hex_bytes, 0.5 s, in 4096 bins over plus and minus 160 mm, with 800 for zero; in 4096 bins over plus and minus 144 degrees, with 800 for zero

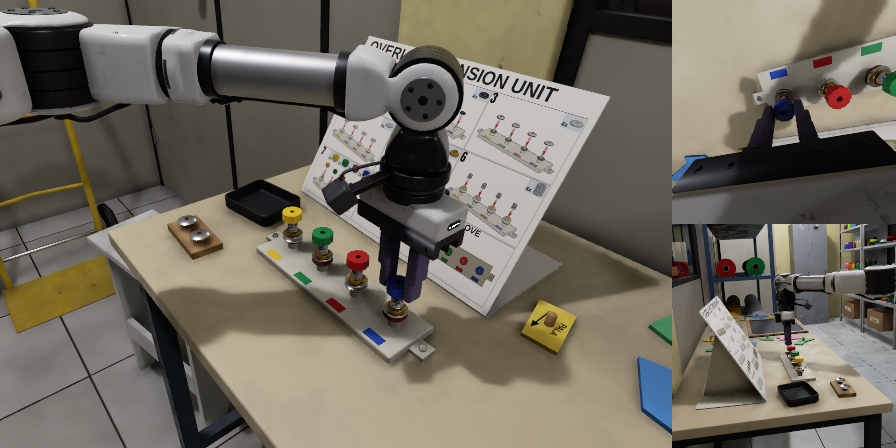R 84 340 414, 0 100 0, -64 0 77, 28. Camera 417, 1 54 84, 100 -3 0

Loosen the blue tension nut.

8007FE7FE7FC80648DCEA
